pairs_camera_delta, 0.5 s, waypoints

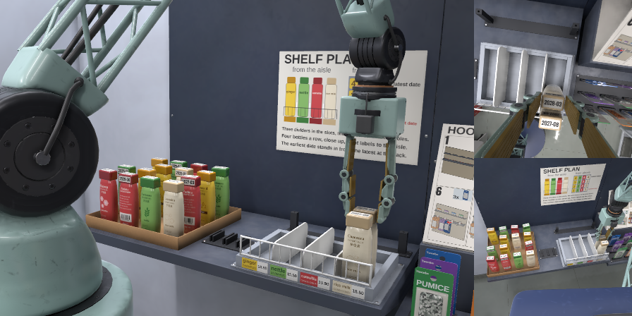R 281 109 1021, -2 98 18, 86 11 -51, 57. Base. Camera 453, 2 -98 -18

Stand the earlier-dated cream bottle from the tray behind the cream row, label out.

position x=+0 y=-17 z=-1 grip=-2 | base forward=+0 left=+0 turn_left=+0.0
